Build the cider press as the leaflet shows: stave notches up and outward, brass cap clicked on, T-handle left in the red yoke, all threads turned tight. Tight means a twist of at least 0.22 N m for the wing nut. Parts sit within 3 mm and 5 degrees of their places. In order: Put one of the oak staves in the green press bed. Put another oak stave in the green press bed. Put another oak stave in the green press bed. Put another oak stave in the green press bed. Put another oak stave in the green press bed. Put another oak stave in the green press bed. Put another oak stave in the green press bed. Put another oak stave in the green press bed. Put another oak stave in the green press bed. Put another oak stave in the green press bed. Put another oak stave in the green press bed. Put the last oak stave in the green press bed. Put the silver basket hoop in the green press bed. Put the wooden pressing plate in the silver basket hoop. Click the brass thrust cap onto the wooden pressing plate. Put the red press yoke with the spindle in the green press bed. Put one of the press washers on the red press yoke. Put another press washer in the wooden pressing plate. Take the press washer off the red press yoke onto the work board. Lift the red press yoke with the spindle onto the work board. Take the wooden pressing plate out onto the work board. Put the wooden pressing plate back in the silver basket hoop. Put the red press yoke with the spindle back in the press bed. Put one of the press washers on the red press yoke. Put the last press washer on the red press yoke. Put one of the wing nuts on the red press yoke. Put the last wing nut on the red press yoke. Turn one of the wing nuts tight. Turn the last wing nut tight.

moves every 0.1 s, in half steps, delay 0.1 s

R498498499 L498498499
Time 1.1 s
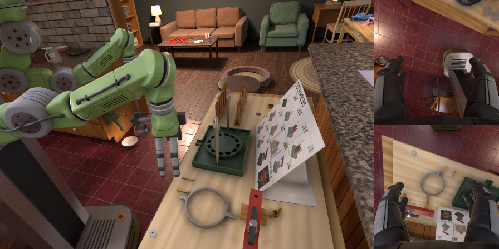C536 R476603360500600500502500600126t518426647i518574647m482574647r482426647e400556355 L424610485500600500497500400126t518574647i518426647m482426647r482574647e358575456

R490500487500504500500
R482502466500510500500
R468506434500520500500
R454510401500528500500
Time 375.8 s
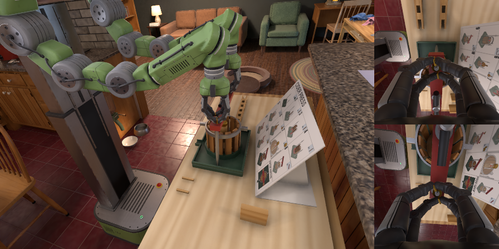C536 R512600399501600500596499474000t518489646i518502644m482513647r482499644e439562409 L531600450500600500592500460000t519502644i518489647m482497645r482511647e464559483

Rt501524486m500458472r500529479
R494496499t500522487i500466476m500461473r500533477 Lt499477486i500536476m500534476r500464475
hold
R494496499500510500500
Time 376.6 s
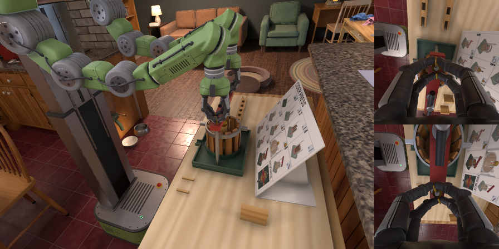C536 R512600399500600500595500470000t517488646i518502644m482513647r482499644e439561409 L531600450500600500597500477000t518505645i518492646m482494646r482507646e464560482

hold
R494496499500500500500 L494496499
hold
hold
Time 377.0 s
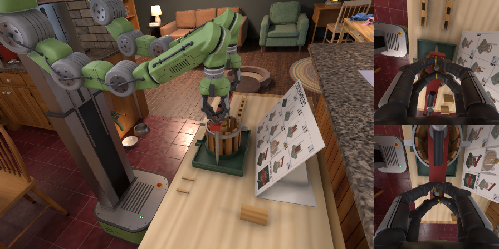C536 R512600399500600500595500470000t517488646i518502644m482513647r482499644e438561409 L531600450500600500597500477000t518505645i518492646m482494646r482508646e464560482

hold
hold
Rt501526485i499472480m499458472r499527481 L495496498500524500500
Re505500498 L495496498500544500500e503490499
L495496498500536500500t500479486i500537475r500462473
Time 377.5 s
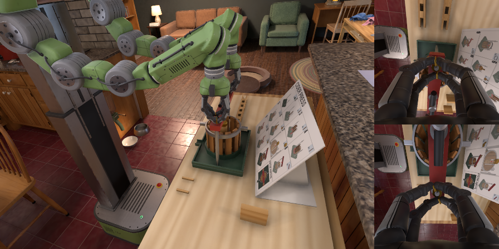C536 R512600399500600500595500470000t517488646i518502644m482513647r482499644e439561409 L531600450499600500594501467000t518504645i518490647m482495645r482509646e464560482

Lt500481487i500540473m500531477
Lt500482488m500530479r500459472
hold
Rt501520490i499478486m499466481r499521487 Lt500486492i500532482m500523485r500467481
Rt500507497i500492496m500487495r500507496 Lt500495498i500512496m500509496r500488496
Rt500499500i500501500m500500501r500499500 L494494499t500501500i500500501m500499500r500500501
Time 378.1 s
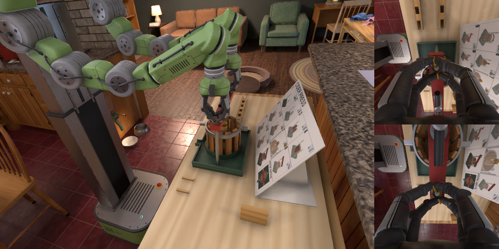C536 R512600399500600500595500470000t517488646i518502644m482513647r482499645e439561409 L531600450499600500591501459000t519502644i518489647m482497645r482511647e464559482

R495494498t500499500i500501500m500501500r500499500 Li500499500r500501500
R495490498t500499500i500501500m500501500r500498500 L496492500t500501499i500499499m500498499r500501499
R495474498t500498500i500501500m500500499r500498500 L496472500t500502500i500499499m500498500r500500499
R495456498t500496500i500506500m500502499r500494500e505488498 L495450502t500506500i500496499m500492500r500503498e504458500
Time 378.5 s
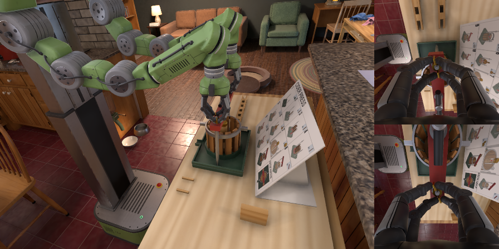C536 R512599399500600500595500469003t517485646i518504645m482517648r482497645e439561409 L531599450499600500591501457002t519505645i518486648m482495645r482515648e464559482

R486444496t501496500i500511500m500501498r500489501 L491440511501498498500t500510501i500494499m500490501r500505499
R478444490500504500500t501498500i500510501m500501499r500489501 L485446528500494500500t500509501i500497499m500491501r500503499
R458464477500508500500t501501500i500507501r500492501 L476470559500488500500t500506501i500499500r500501500
R438490462500512500500m500499500 L468498588500482500500i500501500m500497501r500499500
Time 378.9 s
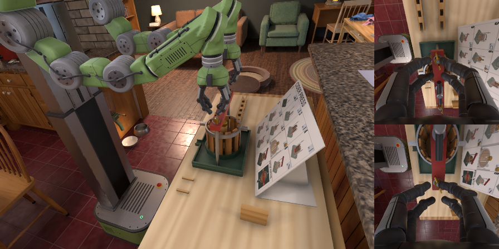C536 R510590397501600500595499468016t518481646i518513646m482518646r482488646e438555408 L530589452500600500591500459016t519514645i518481646m482486646r482518646e463551484

R416518448501514503500 L460524611500478500500
R403534438501518503500 L455538622500474500500i500501500
R395548432499518502500r500499500 L453548626501474503500t499500501
R395552432499520502500 L456550620501474503500
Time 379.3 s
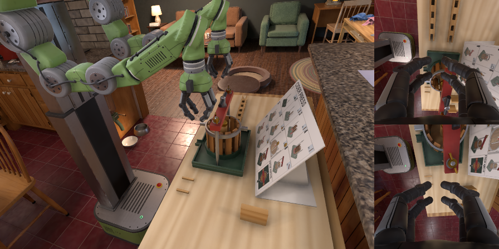C536 R495591388501600501591499458017t518483646i518516646m482517646r482484646e425557405 L523592473501600499596498473018t519516646i518482646m482484647r482517646e453557495

R396556433501520503500 L465542598502478501500
R400556434501518503500 L476532570502484501500
R401556432499518502500 L486518537
R406554437499518502500
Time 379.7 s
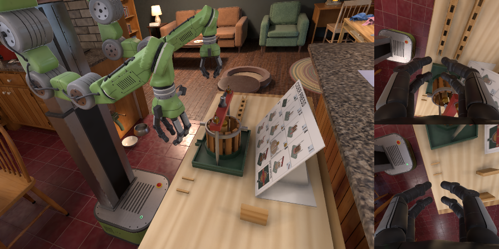C536 R474602375501600501585499447017t518483646i518516646m482517646r482483646e408568402 L517600493501600499599499487017t518516647i518483646m482483647r482517646e444565505

R422544448499514502500
R445532465498510504500
R470516483
R489506495499502502500
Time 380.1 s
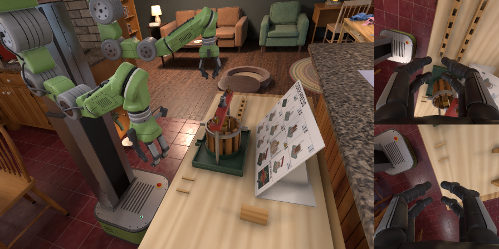C536 R459611364501600500579500438017t518483646i518516646m482517646r482483646e397576402 L516601495500600500599500488017t518516647i518483646m482483647r482517646e444565505

hold
hold
R497498501
L497498501
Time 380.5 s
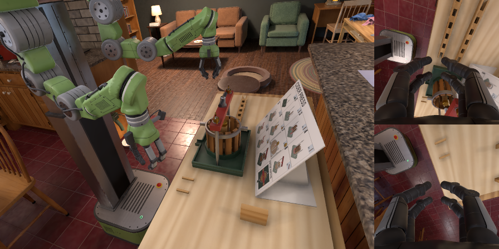C536 R458612364500600500578500438017t518483646i518516646m482517646r482483646e396576402 L516601495500600500599500488017t518516647i518483646m482483647r482517646e444565505

L499498502
hold
hold
hold
hold
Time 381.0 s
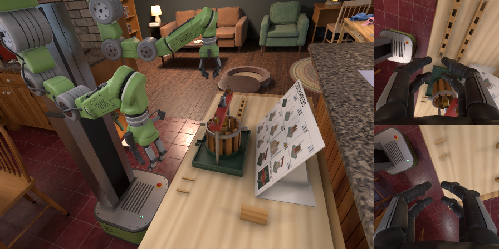C536 R458612364500600500578500438017t518483646i518516646m482517646r482483646e396576402 L516601495500600500599500488017t518516647i518483646m482483647r482517646e444565505

hold
hold
hold
hold
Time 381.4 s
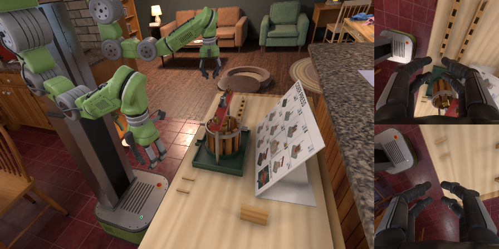C536 R458612364500600500578500438017t518483646i518516646m482517646r482483646e396576402 L516601495500600500599500488017t518516647i518483646m482483647r482517646e444565505

hold
hold
hold
hold
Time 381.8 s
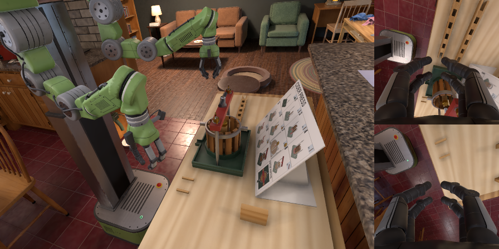C536 R458612364500600500578500438017t518483646i518516646m482517646r482483646e396576402 L516601495500600500599500488017t518516647i518483646m482483647r482517646e444565505

done
